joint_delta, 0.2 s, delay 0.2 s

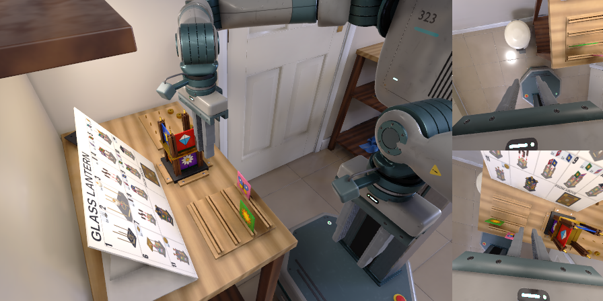R joints 79 45 -79 116 84 -96 60, 541 -212 190, 0 0 -100, 18 -98 0, 22. L joints 87 38 -94 138 84 -88 104, 407 141 178, 0 0 -100, 6 -100 0, 46. Torso joints 760. Base. Camera 719 265 630, -33 -67 -66, -90 45 -1

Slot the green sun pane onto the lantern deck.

R495464486514490505349500 B500500500
